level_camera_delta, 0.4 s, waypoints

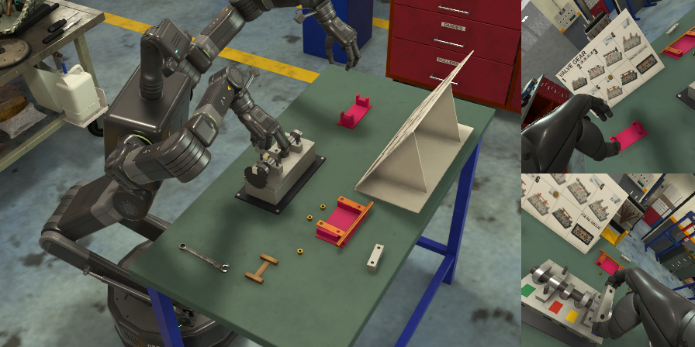R -58 1116 1351, 1 100 2, 84 0 -55, 69, tips 15 3 125, 24 88 125, 6 88 125, -11 43 56, -22 42 51. L 165 1057 1664, 0 100 0, -82 0 58, 46, tips 14 -16 125, 24 -76 125, 6 -77 125, -10 -40 66, -21 -39 59. Camera 2119, -5 67 74, 100 7 0

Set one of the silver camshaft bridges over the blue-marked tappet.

R499502501500500500486t501518500i500490500m500490499r500500500l501500500 L500500499500500500501t500500499i500500500m500500500r500500499l500500500
